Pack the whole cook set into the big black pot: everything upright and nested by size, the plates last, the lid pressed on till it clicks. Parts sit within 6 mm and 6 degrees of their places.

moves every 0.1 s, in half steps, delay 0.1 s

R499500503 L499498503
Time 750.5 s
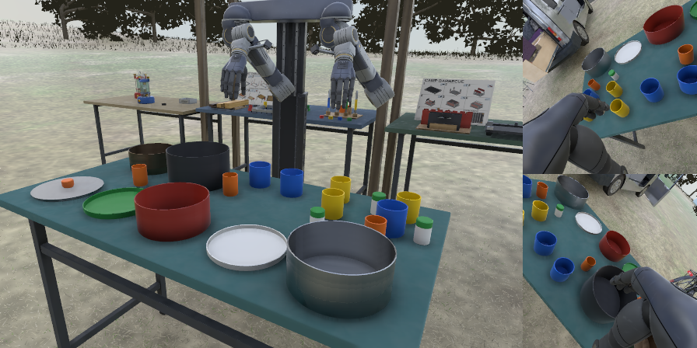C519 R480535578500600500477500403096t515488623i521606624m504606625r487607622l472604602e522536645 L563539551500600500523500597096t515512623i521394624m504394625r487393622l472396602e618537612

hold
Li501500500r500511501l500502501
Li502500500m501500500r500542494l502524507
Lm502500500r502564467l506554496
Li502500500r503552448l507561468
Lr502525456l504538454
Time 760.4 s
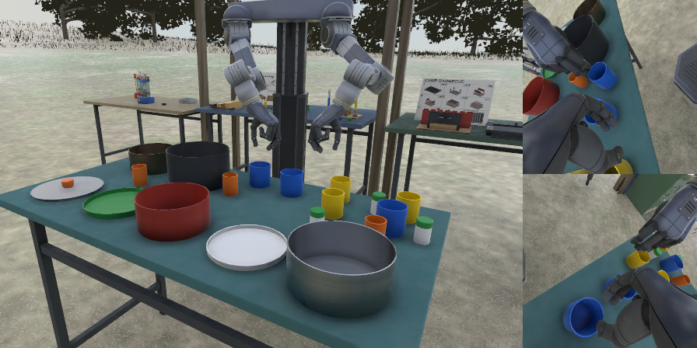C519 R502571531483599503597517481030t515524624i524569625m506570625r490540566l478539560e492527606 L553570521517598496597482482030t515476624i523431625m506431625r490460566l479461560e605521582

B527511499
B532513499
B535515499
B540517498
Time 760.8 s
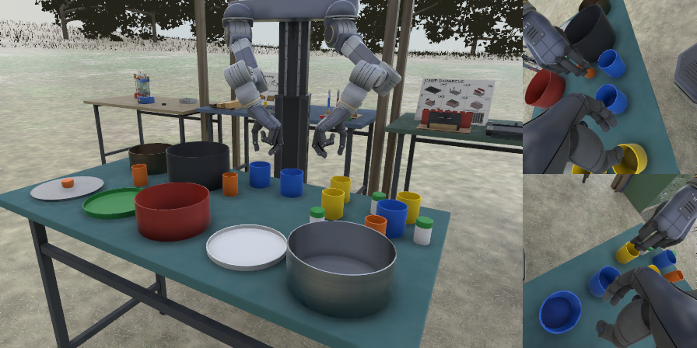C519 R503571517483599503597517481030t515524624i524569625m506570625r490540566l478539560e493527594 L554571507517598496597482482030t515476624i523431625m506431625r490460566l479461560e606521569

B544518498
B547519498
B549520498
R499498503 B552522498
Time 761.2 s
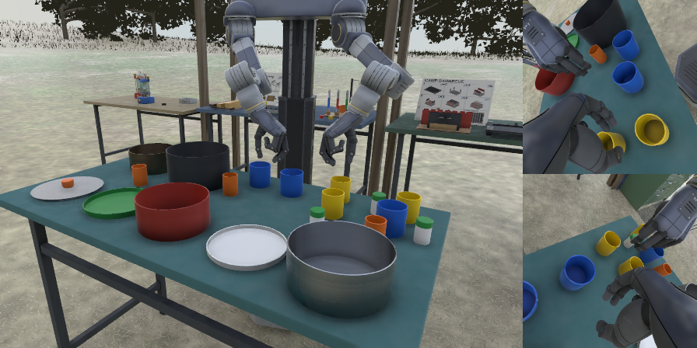C519 R506571497483599503597517481030t515524624i524569625m506570625r490540566l478539560e496527574 L557571486517598496597483481030t515476624i523431625m506431625r490460566l479461560e609521549

B554523498
B555523497
B555523497
L499498503 B556523498
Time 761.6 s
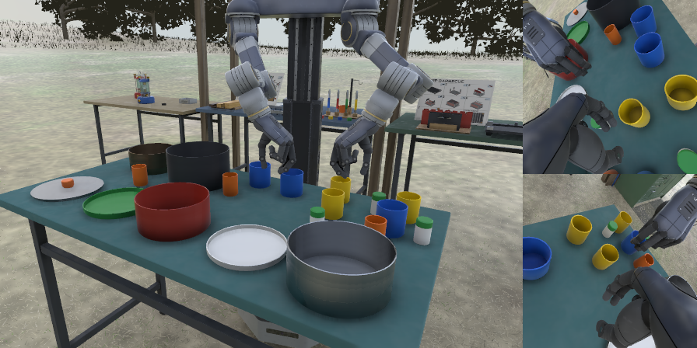C519 R509571471483599504596517480030t515524624i524569625m506570625r490540566l478539560e500527549 L560571460517598496596483480030t515476624i523431625m506431625r490460566l479461560e612521523

B555522498
B554522497
B553522497
B551521498
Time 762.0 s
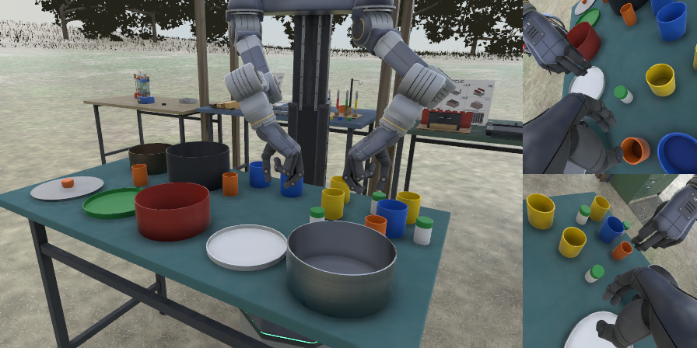C519 R511571446483599504596517479030t515524624i524569625m506570625r490540566l478539560e503527524 L562571434517598496596483479030t515476624i523431625m506431625r490460566l479461560e615521497

B548520498
B545519498
B541517498
B537515499
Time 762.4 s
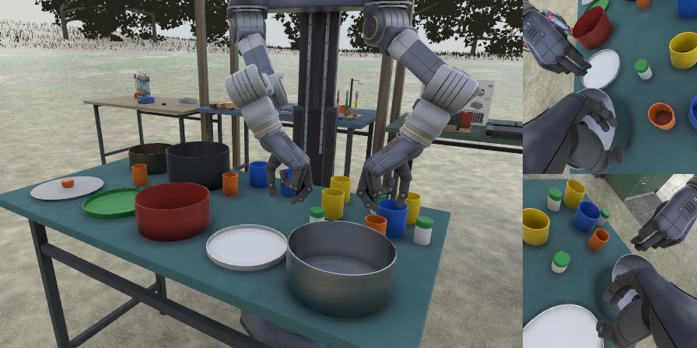C519 R513571424483599504596517479030t515524624i524569625m506570625r490540566l478539560e506527501 L564571412517598496596483479030t515476624i523431625m506431625r490460566l479461560e618521473

B533514499
B528512499
B523510499
B518507499
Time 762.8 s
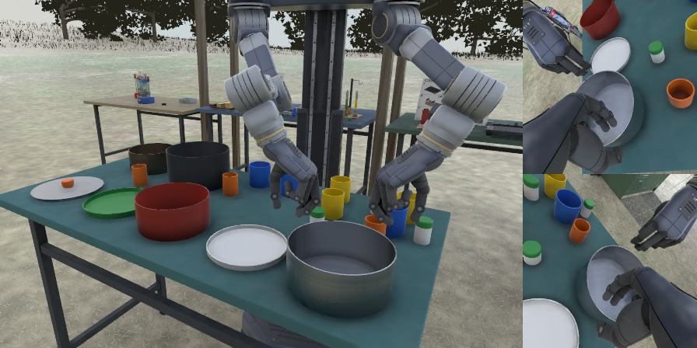C519 R515571409483599504596517478030t515524624i524569625m506570625r490540566l478539560e507527485 L566571397517598496596483479030t515476624i523431625m506431625r490460566l479461560e620521457

B513505499
B507503500
hold
hold
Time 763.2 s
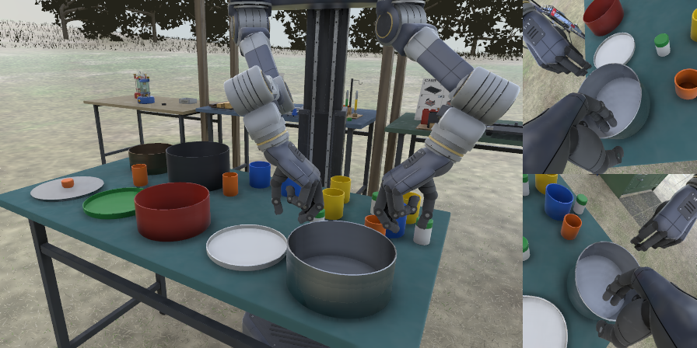C519 R515571404483599504596517478030t515524624i524569625m506570625r490540566l478539560e508527479 L566571392517598496596483478030t515476624i523431625m506431625r490460566l479461560e620521451

R492532502500502500500 L489532501500502500500
R483566497 L481568493500504500500
R485570496500502500500 L486570493
R492550497 L495550498
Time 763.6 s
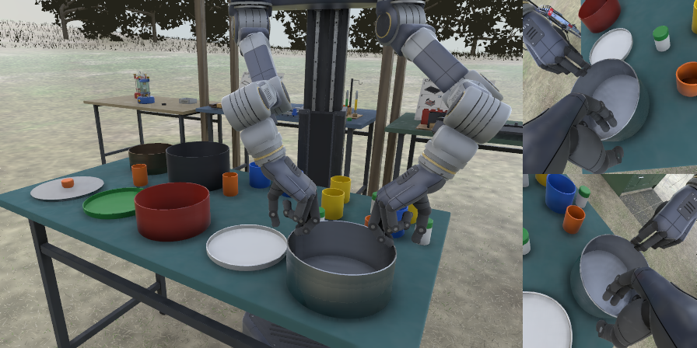C519 R513580404483598505596517477030t515524624i524569625m506570625r490540566l478539560e506528479 L564580391517598496596483477030t515476624i523431625m506431625r490460566l479461560e617523450

R491524504 L507524501
R485506510 L519506502
R478500510 L522498500
R476498509 L521498499
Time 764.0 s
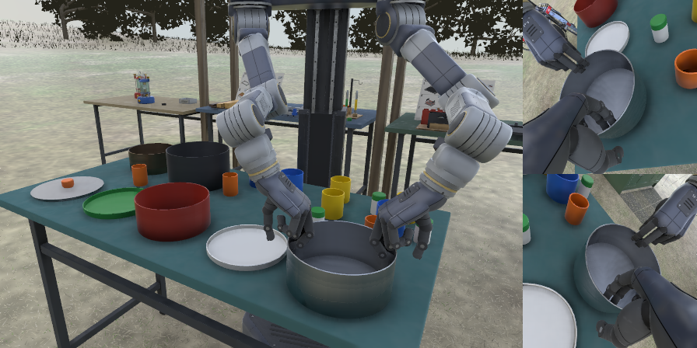C519 R511585404483599504596517477031t515524624i524571625m506570625r490540566l478539560e504529480 L566585391517599496596483477031t515476624i523430625m506429625r490460566l479461560e615525451

R479484508i500497500m500498500 L516482497
R486462507i500494500m500494500 L512462501i500506500m500505500
R486434513501498502500i499490499m500491498 L506434513499498498500i500509499m499509498e525482497
R484418523i499488499m500489498 L504416527499496498500i500511499m499511498
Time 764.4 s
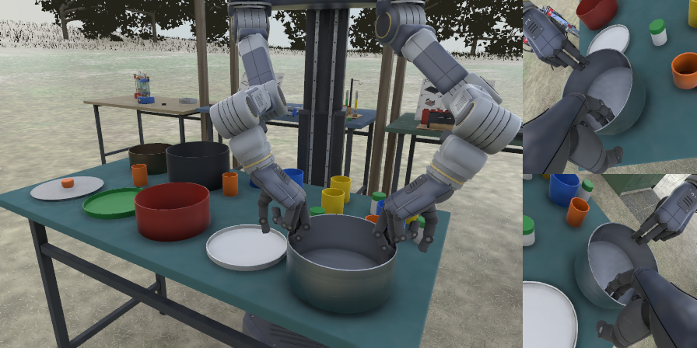C519 R509580405484599504596517477038t515524624i525577626m506577627r490540566l478539560e504530480 L567580391516599496596483476038t515476624i524423626m507423627r490460566l479461560e617524451

R481416540499496503500i499487498m500488497 L500414547499494498500i499512498m499512497
R475424554501496502500i499486498m500487497 L495422560501494497500i499514498m499513497
R467436566501496502500i499485497m499487496e508514516 L490436573501494497500i499514497m499514496
R466448569501496502500i498484497m499486496 L489448576501494497500i499515497m499515495
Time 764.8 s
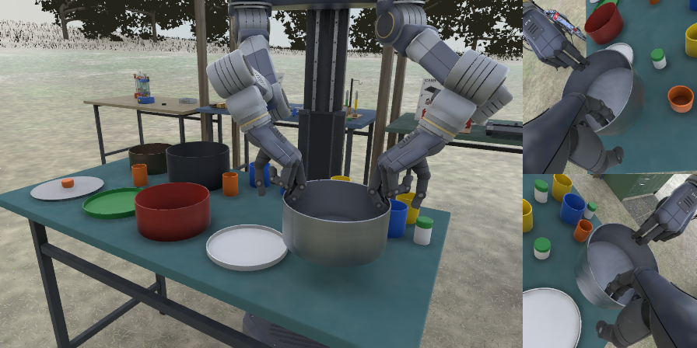C519 R507563413484599503597517481036t515524624i525575627m507575627r490540566l478539560e506532482 L565563401516599496597484480036t515476624i524425626m506425627r490460566l479461560e624523454

R471468556i498483496m499485495 L496468557i498516497m500515496
R477484535i498483496m499485495 L505484533501496497500m500515495
R475486516499502503500i498482496m499485495e455516504 L508492521i498517496m499516495
R476490516501502502500i498482496m499484495e408528511 L509494518m499517495
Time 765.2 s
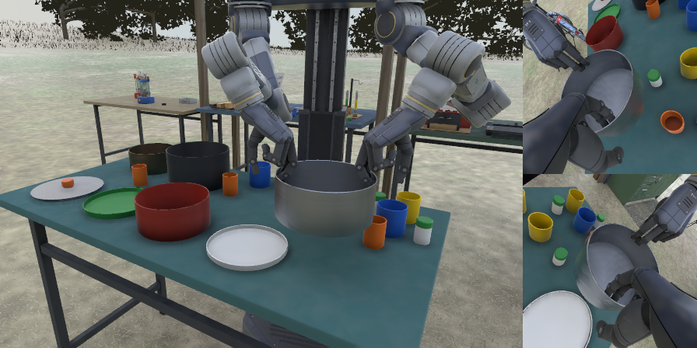C519 R504557422484599502597516483034t515524624i524573626m507573626r490540566l478539560e508535486 L561557412515599497597485482035t515476624i524426626m507426626r490460566l479461560e627526459

R480498527503500501500i498482495e410526516 L507492519500498496500i498518495m499517494
R480498532504500500500i498481495m499483494e445516515 L508492521i498519495m499518494
R480492527i497480495m499483494e462508509 L510492522i498519495e511496504
R480492523m499483494e460506508 L511492519498496496500m499518494
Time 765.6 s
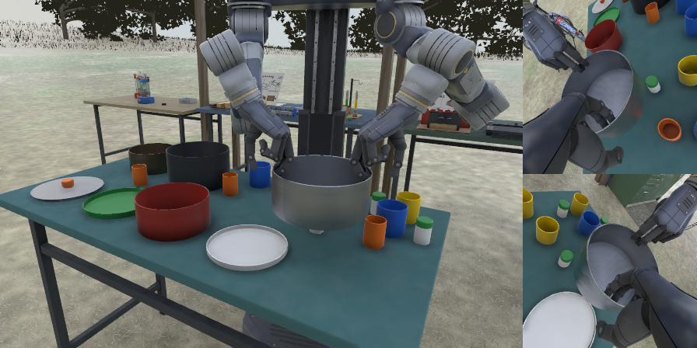C519 R503555426484599502597516484033t515524624i524572626m507572626r490540566l478539560e493540489 L560556417515599497597485482033t515476624i524428626m506428626r490460566l479461560e628528460

R476492529502500504500i497480495m499483494e443506516 L509492524i498519495
R467488551i498480494e414510529 L502488550500496496500i498520495m499518493
R460484574501498502500e397512544 L496484575500494496500m499518493
R455486588501498502500i499479494m499482493e400508554 L492486590499494494500i498520495
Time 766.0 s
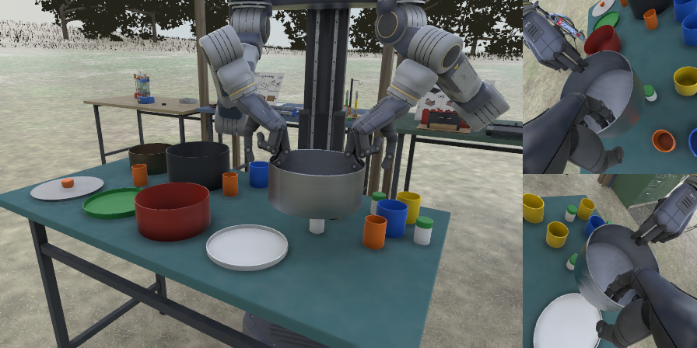C519 R501553434484599502598517485033t515524624i523572626m506571626r490540566l478539560e481542493 L558553426515599497598485484033t515476624i524428626m506429626r490460566l479461560e629529462

R455490592501498502500e409504561 L492488595499494494500i498520495m500519493
R457494591504498503500e420502564 L492492595500494496500i498521494
R457496587504498503500i497478493e433498565 L494496589500494496500
R462496573502498504500m500482493e450498557 L498500574500494496500i497522494
